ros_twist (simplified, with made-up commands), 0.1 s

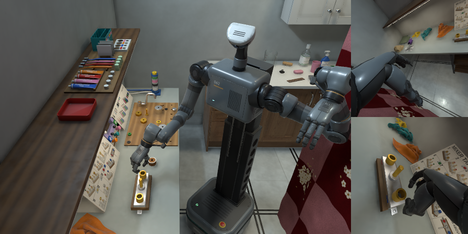R 562 -207 98, 2 -4 -100, 100 1 2, 17, tips 17 23 107, 26 70 109, 6 44 75, -13 40 67. L 266 441 545, 0 0 -100, -100 0 0, 96, tips 17 13 122, 29 -106 123, 6 -107 125, -18 -107 121. Base. Camera 1124 593 1158, -58 -56 -60, -69 72 0

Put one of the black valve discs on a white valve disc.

right_twist: {linear: {x: -0.053, y: -0.186, z: 0.108}, angular: {x: 0.00, y: -0.02, z: -0.61}}
right_gripper: {position: 0.018}
right_thumb: {thumb_x: 0.000, thumb_y: 0.000, thumb_z: 0.000}
right_index: {index_x: 0.000, index_y: 0.000, index_z: 0.000}
right_middle: {middle_x: 0.000, middle_y: 0.000, middle_z: 0.000}
right_ring: {ring_x: 0.000, ring_y: 0.000, ring_z: 0.000}
left_twist: {linear: {x: 0.000, y: 0.000, z: 0.000}, angular: {x: 0.00, y: 0.00, z: 0.00}}
left_gripper: {position: 0.096}
left_thumb: {thumb_x: 0.000, thumb_y: 0.000, thumb_z: 0.000}
left_index: {index_x: 0.000, index_y: 0.000, index_z: 0.000}
left_middle: {middle_x: 0.000, middle_y: 0.000, middle_z: 0.000}
left_ring: {ring_x: 0.000, ring_y: 0.000, ring_z: 0.000}
cmd_vel: {linear: {x: 0.000, y: 0.000}, angular: {z: 0.00}}
